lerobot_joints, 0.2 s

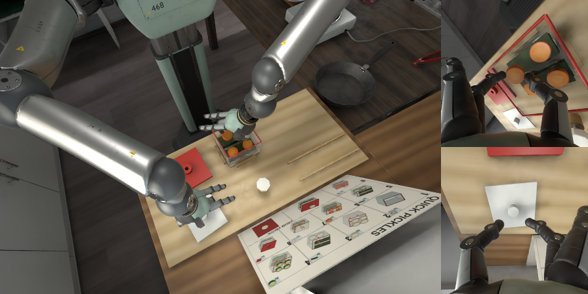R joints 95 27 -115 74 -68 12 41, 619 -206 89, -1 4 -100, -12 99 4, 37, tips 0 -28 145, 23 101 131, 0 27 146, -23 103 129. L joints 95 19 -115 99 -52 23 37, 427 -11 99, -31 -29 -90, 64 64 -43, 31, tips 0 26 145, 23 -92 138, 0 -22 147, -23 -92 138. Torso joints 804. Base. Camera 777 -138 761, -43 11 -90, 44 89 -10
{"right_j1.pos": 94.8, "right_j2.pos": 27.0, "right_j3.pos": -114.8, "right_j4.pos": 73.6, "right_j5.pos": -67.8, "right_j6.pos": 12.2, "right_j7.pos": 41.0, "right_grip.pos": 29, "right_thumb_x.pos": 0.0, "right_thumb_y.pos": -28.2, "right_thumb_z.pos": 145.2, "right_index_x.pos": 23.0, "right_index_y.pos": 101.0, "right_index_z.pos": 130.5, "right_middle_x.pos": 0.0, "right_middle_y.pos": 26.6, "right_middle_z.pos": 146.5, "right_ring_x.pos": -23.0, "right_ring_y.pos": 102.7, "right_ring_z.pos": 128.8, "left_j1.pos": 95.5, "left_j2.pos": 19.2, "left_j3.pos": -114.9, "left_j4.pos": 99.1, "left_j5.pos": -52.0, "left_j6.pos": 22.6, "left_j7.pos": 36.8, "left_grip.pos": 25, "left_thumb_x.pos": 0.0, "left_thumb_y.pos": 26.3, "left_thumb_z.pos": 145.1, "left_index_x.pos": 23.0, "left_index_y.pos": -92.3, "left_index_z.pos": 137.6, "left_middle_x.pos": 0.0, "left_middle_y.pos": -22.4, "left_middle_z.pos": 146.8, "left_ring_x.pos": -23.0, "left_ring_y.pos": -91.8, "left_ring_z.pos": 138.0, "t1.pos": 804.5, "forward.pos": 0.0, "left.pos": 0.0, "turn_left.pos": 0.0}

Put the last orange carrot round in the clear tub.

{"right_j1.pos": 93.9, "right_j2.pos": 26.8, "right_j3.pos": -114.9, "right_j4.pos": 73.3, "right_j5.pos": -67.1, "right_j6.pos": 11.7, "right_j7.pos": 40.9, "right_grip.pos": 30, "right_thumb_x.pos": 0.0, "right_thumb_y.pos": -28.1, "right_thumb_z.pos": 145.2, "right_index_x.pos": 23.0, "right_index_y.pos": 102.4, "right_index_z.pos": 128.9, "right_middle_x.pos": 0.0, "right_middle_y.pos": 26.7, "right_middle_z.pos": 146.4, "right_ring_x.pos": -23.0, "right_ring_y.pos": 102.8, "right_ring_z.pos": 128.8, "left_j1.pos": 95.1, "left_j2.pos": 18.9, "left_j3.pos": -114.9, "left_j4.pos": 99.1, "left_j5.pos": -51.9, "left_j6.pos": 22.2, "left_j7.pos": 37.0, "left_grip.pos": 13, "left_thumb_x.pos": 0.0, "left_thumb_y.pos": 22.1, "left_thumb_z.pos": 144.2, "left_index_x.pos": 23.0, "left_index_y.pos": -97.0, "left_index_z.pos": 133.8, "left_middle_x.pos": 0.0, "left_middle_y.pos": -16.2, "left_middle_z.pos": 145.0, "left_ring_x.pos": -23.0, "left_ring_y.pos": -96.9, "left_ring_z.pos": 133.7, "t1.pos": 804.4, "forward.pos": 0.0, "left.pos": 0.0, "turn_left.pos": 0.0}
